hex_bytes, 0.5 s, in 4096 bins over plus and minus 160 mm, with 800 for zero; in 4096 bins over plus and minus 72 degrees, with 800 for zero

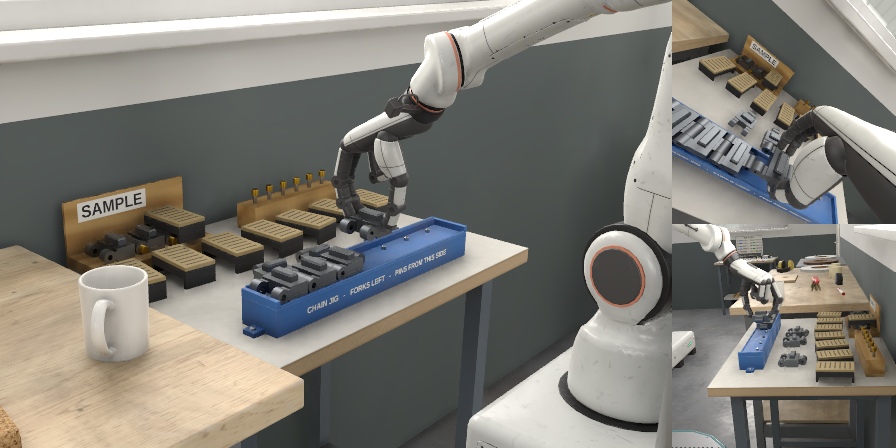R 66 414 1308, 2 100 2, -71 0 70, 54, tips 21 28 177, 33 103 178, 9 104 178, -14 60 80, -31 60 72. Base. Camera 538, 1 32 95, 100 -2 0

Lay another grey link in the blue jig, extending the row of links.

8497EB8D97FE8037CFB63800800800800800800800800800800800800800800800800800800
